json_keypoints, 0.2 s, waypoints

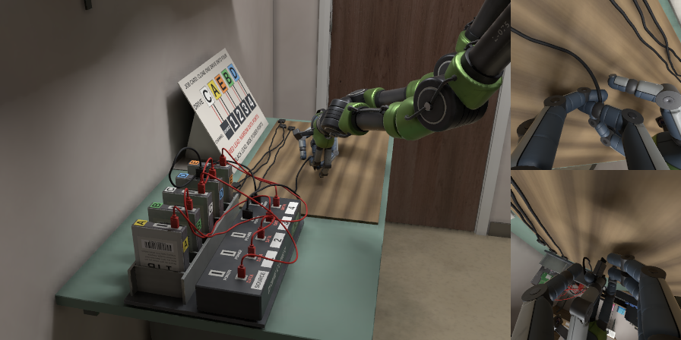R 545 -291 50, 20 73 -65, -87 -18 -46, 36, tips 0 -28 146, 12 24 147, -12 25 147. L 537 -275 50, 23 -31 -92, 39 -84 38, 0, tips 0 -15 128, 12 6 133, -12 -42 146. Base. Camera 304 1122 690, 25 -87 -43, -96 -27 -2
{"right": {"points": [521.2, -378.7, 128.1, 568.9, -286.1, 62.3, 520.5, -296.0, 36.8], "thumb": [0.0, -28.2, 145.5], "index": [11.5, 24.4, 147.2], "middle": [-11.5, 24.7, 146.7]}, "left": {"points": [509.1, -237.4, 161.0, 540.8, -283.2, 54.3, 532.9, -266.5, 46.6], "thumb": [0.0, -15.3, 127.7], "index": [11.5, 6.2, 132.6], "middle": [-11.5, -42.2, 146.4]}, "base": [0.0, 0.0, 0.000]}

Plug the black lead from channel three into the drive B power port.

{"right": {"points": [520.7, -382.3, 132.1, 573.9, -288.7, 69.1, 514.6, -300.8, 37.8], "thumb": [0.0, -33.8, 145.0], "index": [11.5, 31.0, 146.4], "middle": [-11.5, 30.1, 146.6]}, "left": {"points": [509.3, -237.5, 160.9, 540.9, -283.3, 54.1, 533.0, -266.5, 46.5], "thumb": [0.0, -5.1, 137.4], "index": [11.5, 20.6, 118.6], "middle": [-11.5, -42.5, 146.4]}}
